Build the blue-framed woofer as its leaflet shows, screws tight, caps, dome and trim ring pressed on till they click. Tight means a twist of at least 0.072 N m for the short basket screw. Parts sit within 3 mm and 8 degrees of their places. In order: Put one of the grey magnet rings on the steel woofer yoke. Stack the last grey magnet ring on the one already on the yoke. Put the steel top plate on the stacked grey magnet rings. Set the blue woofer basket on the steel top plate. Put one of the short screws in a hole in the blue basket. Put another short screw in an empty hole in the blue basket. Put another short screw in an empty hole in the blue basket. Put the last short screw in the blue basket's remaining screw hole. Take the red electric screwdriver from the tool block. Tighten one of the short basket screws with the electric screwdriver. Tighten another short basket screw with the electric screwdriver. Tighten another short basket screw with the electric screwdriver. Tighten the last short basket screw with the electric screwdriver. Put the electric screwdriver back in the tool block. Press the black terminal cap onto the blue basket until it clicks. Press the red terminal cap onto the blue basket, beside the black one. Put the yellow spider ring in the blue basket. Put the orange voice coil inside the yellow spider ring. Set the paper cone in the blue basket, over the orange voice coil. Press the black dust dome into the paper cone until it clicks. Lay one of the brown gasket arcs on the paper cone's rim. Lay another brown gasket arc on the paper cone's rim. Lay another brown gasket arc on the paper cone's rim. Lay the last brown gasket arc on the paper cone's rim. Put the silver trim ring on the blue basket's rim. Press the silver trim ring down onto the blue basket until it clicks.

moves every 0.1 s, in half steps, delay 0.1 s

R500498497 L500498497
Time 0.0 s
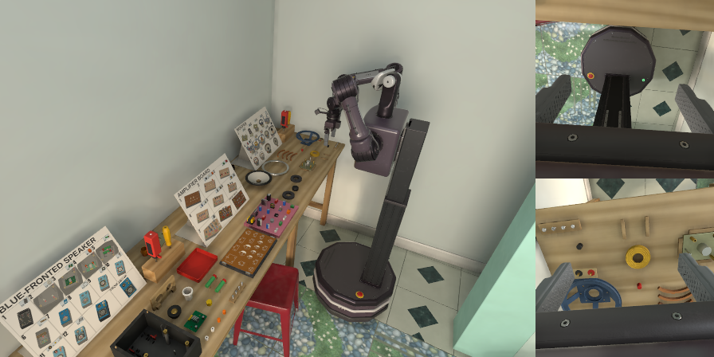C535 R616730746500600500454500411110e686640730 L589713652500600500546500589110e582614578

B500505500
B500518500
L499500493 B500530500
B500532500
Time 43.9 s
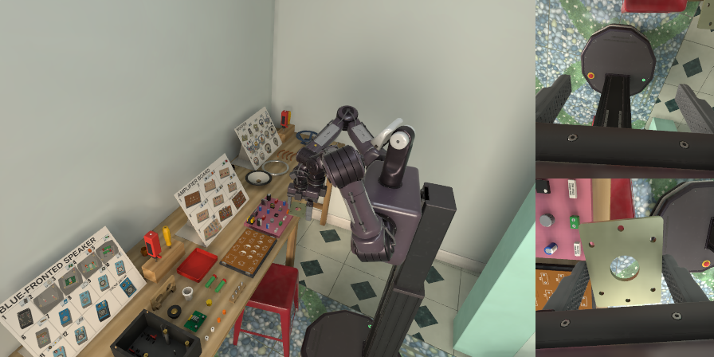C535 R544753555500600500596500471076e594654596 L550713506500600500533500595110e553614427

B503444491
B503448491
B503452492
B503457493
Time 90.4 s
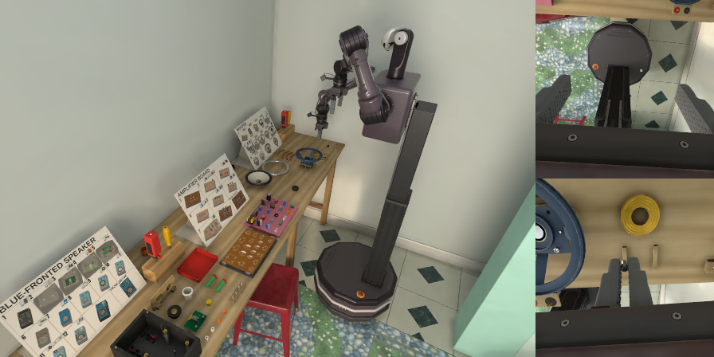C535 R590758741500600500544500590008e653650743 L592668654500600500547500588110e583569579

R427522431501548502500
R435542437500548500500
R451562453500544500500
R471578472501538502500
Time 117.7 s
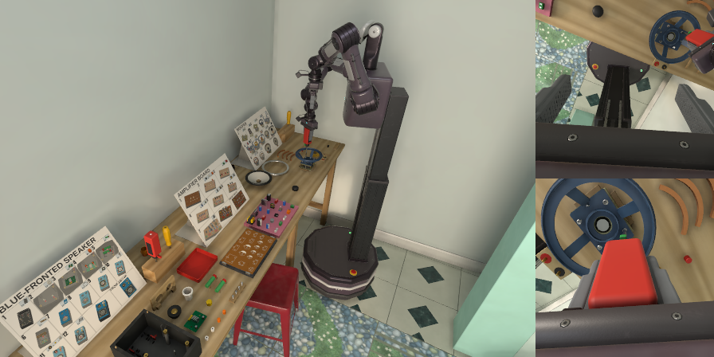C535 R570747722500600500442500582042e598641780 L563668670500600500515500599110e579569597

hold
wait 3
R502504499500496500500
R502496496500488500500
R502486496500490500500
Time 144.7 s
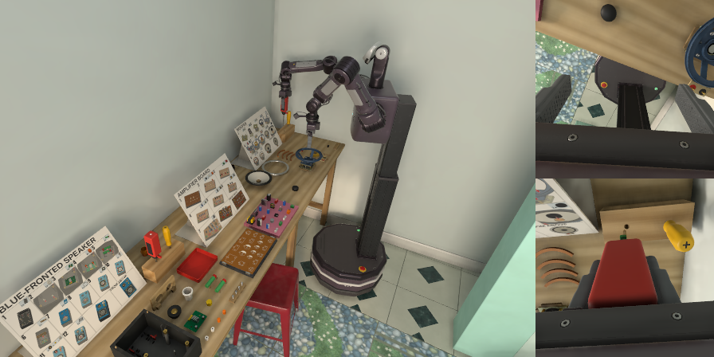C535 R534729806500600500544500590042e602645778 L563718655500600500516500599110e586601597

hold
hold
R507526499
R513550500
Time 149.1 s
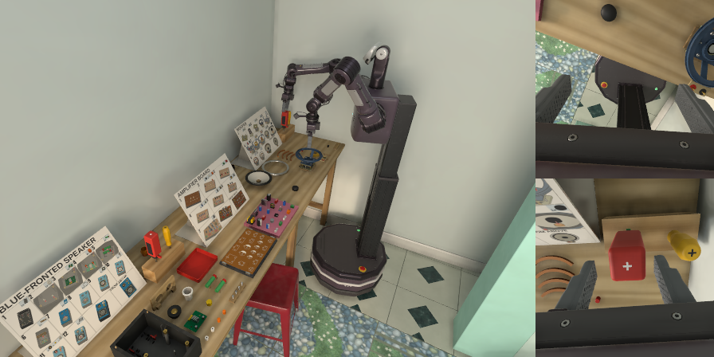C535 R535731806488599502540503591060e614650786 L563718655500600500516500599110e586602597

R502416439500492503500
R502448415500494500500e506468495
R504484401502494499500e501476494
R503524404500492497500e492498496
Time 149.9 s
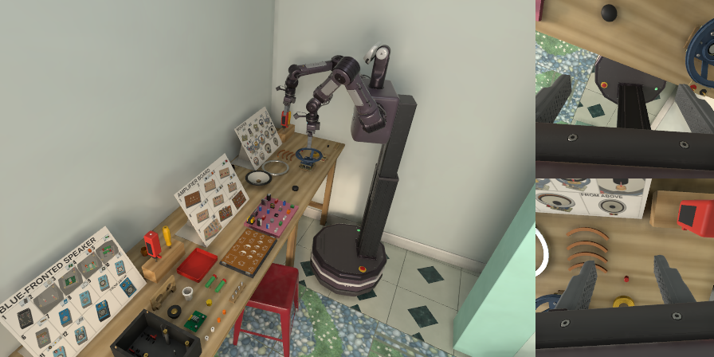C535 R536731776489599501530502595060e616645786 L563718655500600500515500599110e586601597

R505604493500492490500
R506600498500492487500
R506588498498494488500
R503550497499496493500
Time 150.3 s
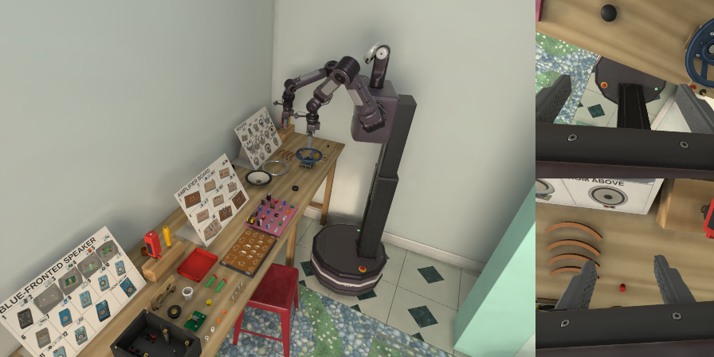C535 R537754775498600500525500597060e607653783 L563718655500600500516500599110e586601597

R504514499
hold
R504496499
B499500499
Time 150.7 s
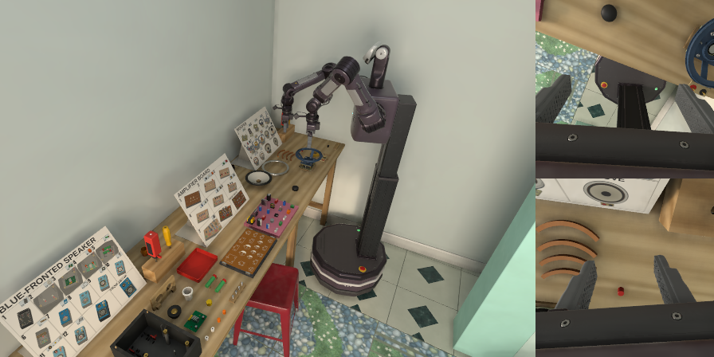C535 R537758775500600500523500597060e604656781 L563718655500600500516500599110e586601597

B499503493
B498509482
B496515468
B495520456
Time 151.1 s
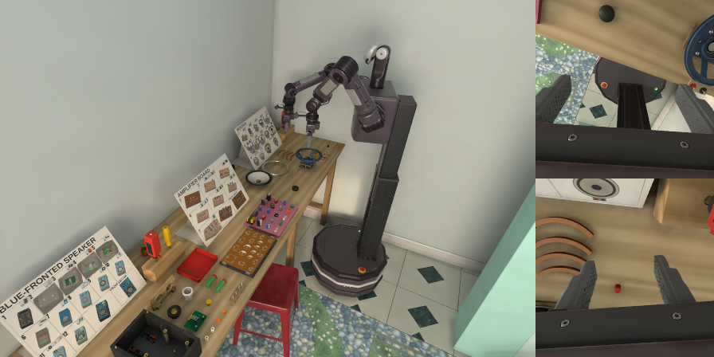C535 R542759778500600500527500596060e607656780 L563718656500600500519500598110e584601597

B494526446
B493530438
B493533431
B493534427
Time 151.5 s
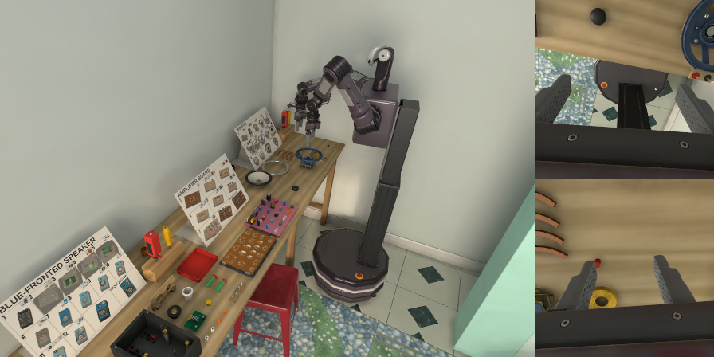C535 R564758783500600500543500590060e628656775 L564718660500600500536500593110e576601598

B493535426
B493534427
B493533430
B494530436
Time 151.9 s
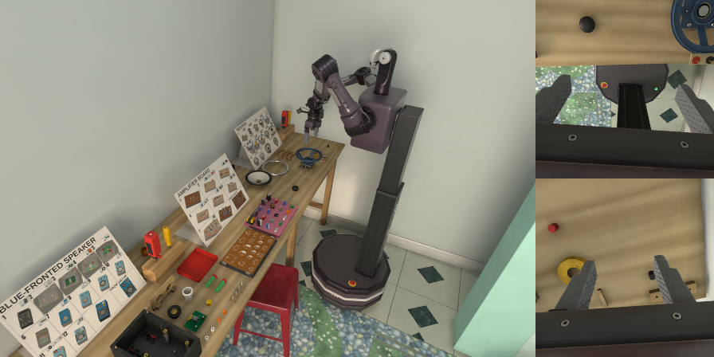C535 R594758785500600500563500578060e654656763 L566718665500600500556500583110e563601602

B494527444
B495522454
B496516465
B498510477
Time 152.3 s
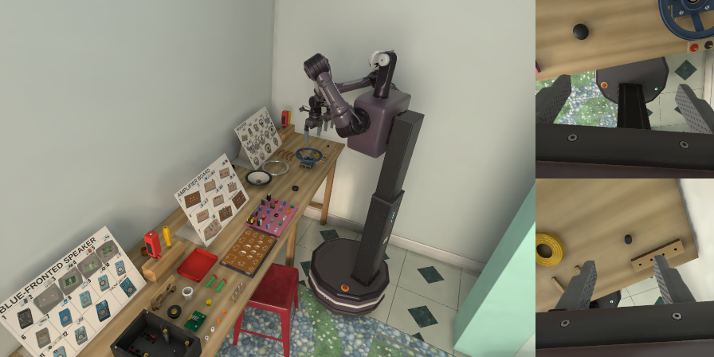C535 R615758781500600500574500567060e672656749 L568718667500600500569500573110e555601607

B499505490
hold
hold
hold
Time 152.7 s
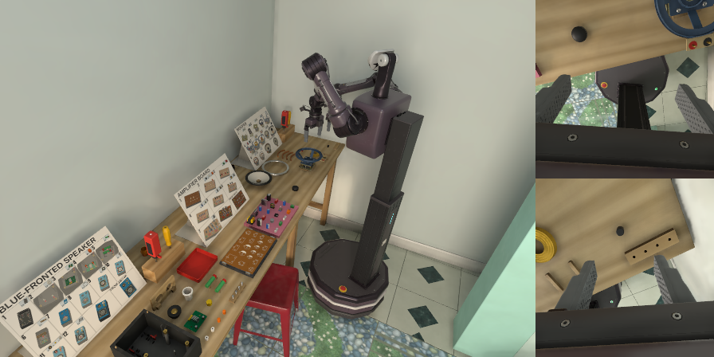C535 R619758781500600500576500565060e676656746 L569718668500600500571500571110e553601608

hold
hold
hold
hold
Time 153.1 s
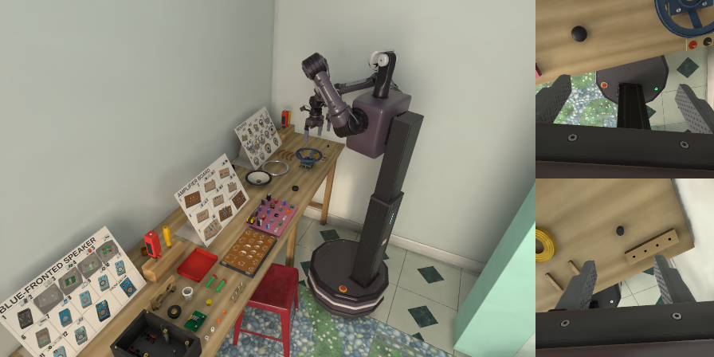C535 R619758781500600500576500565060e676656746 L569718668500600500571500571110e553601608

hold
R500502497 L500502497
R500512497e493516501 L500514497e498516504
R500528497e493534501 L500530497e500534503
R502542496e493546501 L499544496e499546506
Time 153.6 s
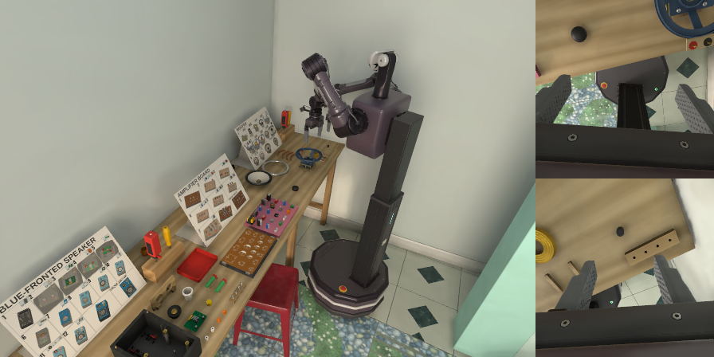C535 R619760781500600500576500565060e676657746 L569720668500600500571500571110e553602608

R500550497e491548502 L500550497e498548510
R500548497e490548500 L500550497e496546511
R500540497e493544501 L500542497e498542507
R500534497e494540499 L500536497e500540503
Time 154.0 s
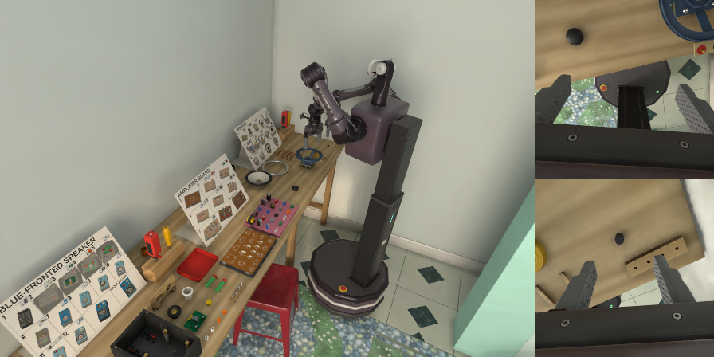C535 R619771781500600500576500565060e676667746 L569731668500600500571500571110e552612609

R502532496e494538499 L502532496e500540500
R502522496e497534500 L502524496e502536493
R500508497
hold
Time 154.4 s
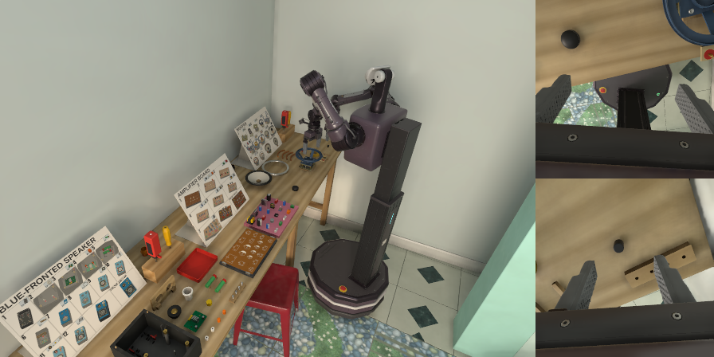C535 R619778781500600500576500565060e676675746 L569738668500600500571500571110e553621608

hold
hold
hold
R493532495500500500470
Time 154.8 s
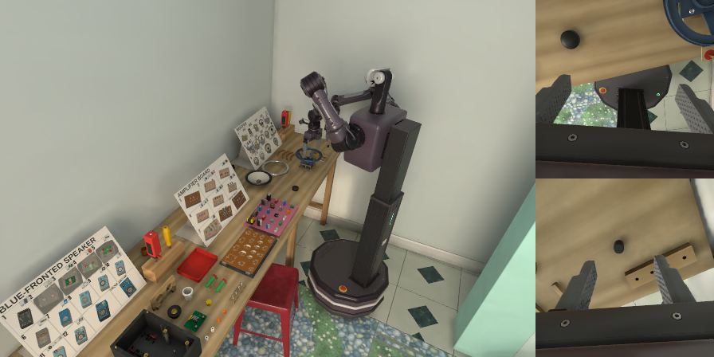C535 R619778781500600500576500565060e676675746 L569738668500600500571500571110e553621608

R488562492
R491564492
R495546497
R500524497
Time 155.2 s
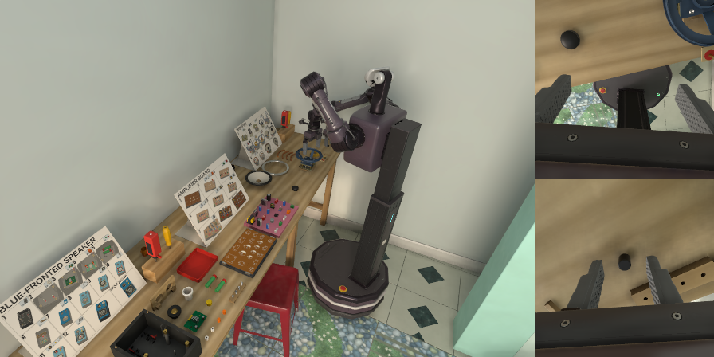C535 R617790780501600500576500565037e672681746 L569738668500600500571500571110e553621608

hold
hold
hold
hold
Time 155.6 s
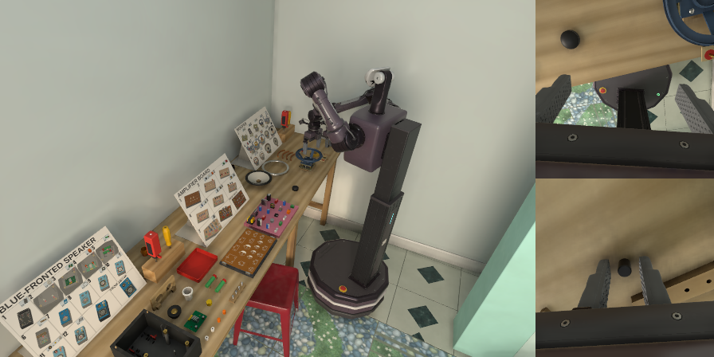C535 R617792780500600500576500565030e671682746 L569738668500600500571500571110e553621608

hold
hold
R500498497
R499498498
hold
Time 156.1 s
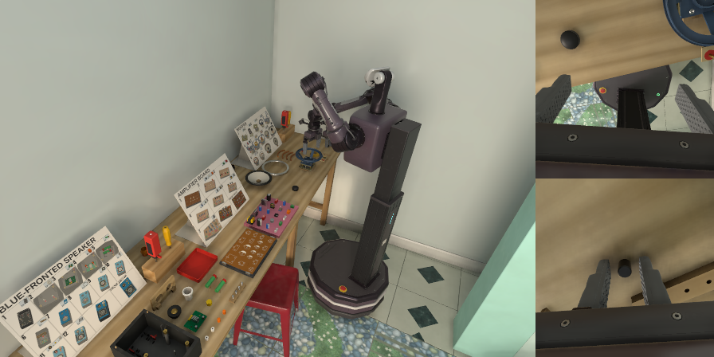C535 R617792780500600500576500565030e671682746 L569738668500600500571500571110e553621608

hold
hold
R500498497500500500470
hold
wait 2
